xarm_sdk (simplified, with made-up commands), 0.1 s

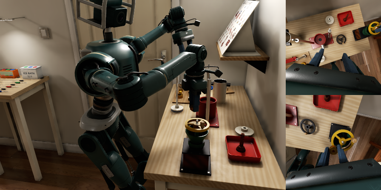R 436 -211 242, 0 1 -100, 42 -91 -1, 25. L 395 102 368, 30 -17 -94, -49 -87 0, 60. Base. Camera 456 -1024 633, -24 89 -38, 97 24 -6
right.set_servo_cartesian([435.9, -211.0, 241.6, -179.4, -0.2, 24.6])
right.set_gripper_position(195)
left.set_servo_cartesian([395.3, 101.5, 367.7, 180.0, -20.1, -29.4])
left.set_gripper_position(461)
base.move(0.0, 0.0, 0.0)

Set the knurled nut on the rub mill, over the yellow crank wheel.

right.set_servo_cartesian([449.0, -238.5, 253.6, -179.7, 0.2, 27.1])
right.set_gripper_position(1)
left.set_servo_cartesian([395.3, 101.6, 368.0, 179.9, -20.1, -29.4])
base.move(0.1, -0.1, 0.0)
